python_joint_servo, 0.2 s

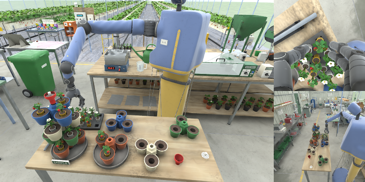R joints 96 53 -125 87 -60 5 -52, 776 -516 119, 0 0 -100, -100 6 0, 52, tips 0 -38 177, 15 37 179, -15 36 179. Torso joints 931. Base. Camera 1279 432 895, -70 -47 -54, -56 83 1
arm.servo_j([1.674, 0.926, -2.183, 1.522, -1.044, 0.080, -0.916])
arm.gripper.move(0.052)
arm.move_thumb(0.000, -0.038, 0.177)
arm.move_index(0.015, 0.037, 0.179)
arm.move_middle(-0.015, 0.036, 0.179)
torso.move(0.931)
base.move(0.000, 0.000, 0.000)

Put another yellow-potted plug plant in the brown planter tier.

arm.servo_j([1.620, 0.910, -2.187, 1.490, -0.994, 0.065, -0.922])
arm.move_index(0.015, 0.036, 0.179)
torso.move(0.932)
